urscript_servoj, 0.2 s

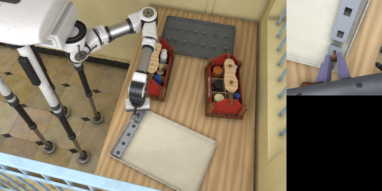R joints -44 96 100 135 93 79 -17, 556 -131 66, 1 0 -100, -96 -27 -1, 14. Torso joints 609. Base. Camera 725 -746 1279, -12 51 -85, 97 23 0
servoj([-0.7645, 1.6712, 1.7418, 2.3518, 1.6270, 1.3753, -0.2889])
rq_move(223)
set_torso([0.609])
set_base([0.000, 0.000, 0.0000])

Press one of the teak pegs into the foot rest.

servoj([-0.8743, 1.7364, 1.6121, 2.3852, 1.4932, 1.4184, -0.2674])
rq_move(254)
set_base([0.000, 0.000, 0.0001])
